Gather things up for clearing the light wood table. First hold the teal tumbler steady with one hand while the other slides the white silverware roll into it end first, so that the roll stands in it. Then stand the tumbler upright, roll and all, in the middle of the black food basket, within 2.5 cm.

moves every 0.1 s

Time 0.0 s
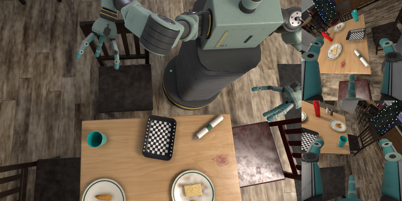C578 R451667328467551420408501539142t500418647i571541647m429541647e510614322 L622687283418549471464495593142t500582647i571459647m429459647e720704320

R500499501 L500499501t500499500i499500500m501501500
R500501500 L500501501t500491500i492505500m508505500
R498505497500499500500 L499504500t500488500i490506500m510506500
R496511491499498500500 L498509499501499499500t500489500i490506500m510506500
R493519486499497500500 L496514498502498498500t500492500i491505500m509505500
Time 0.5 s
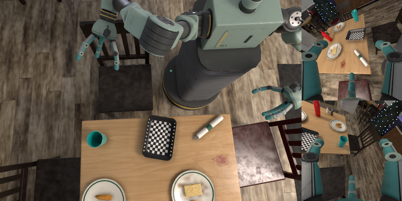C578 R451668326468551420407501538142t500418647i571541647m429541647e509615321 L622689283418549471463495593126t500571647i561465647m439465647e720705320

R489528478499496500500 L493521497502497498500t500494500i496502500m504502500
R486537472499495499500 L491527496503497497500t500495500i496502500m504502500
R484544466499493499500 L489535494503496496500t500495500i496502500m503502500
R482549463499492499500 L488541493504495496500t500497501i487508501m513507501
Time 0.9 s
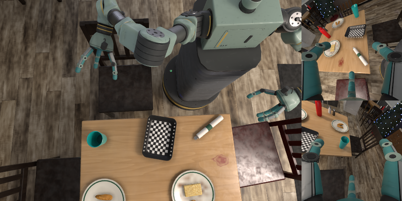C578 R447679318473550418405502533142t500418647i571541647m429541647e503624316 L620697281421553469460493591113t500564647i556468647m444468647e718708320

R481552460498492499500 L487546492504494495500t500501500i498501500m502501500
R481553459498492499500 L486549492505494495500t500498500i494503500m506503500
R481554459498492500500e484554478 L485550492505494495500t500482499i481511498m519511498
R481554459498492500500 L485552492505494495500t500499499i503498499m497498499
